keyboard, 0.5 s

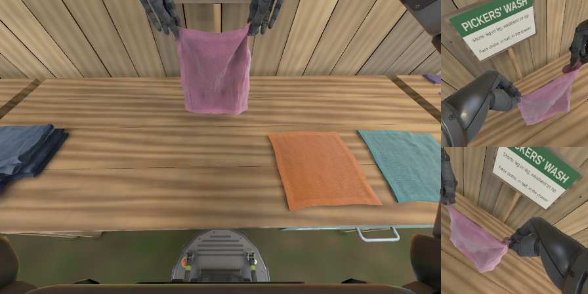R 83 137 453, -19 98 11, -13 -13 98, 0, tips 15 44 124, 22 53 126, 7 44 123, -13 47 122, -27 49 109. L -114 136 453, 36 93 9, -13 14 -98, 0, tips 15 -42 124, 22 -53 126, 6 -49 125, -13 -48 121, -28 -49 109. Base. Head 0 47. Camera 1263, 0 83 56, 100 0 0

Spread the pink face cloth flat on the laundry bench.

R> d4 r1 w29 L> d3 w29 B -29 3 0.0
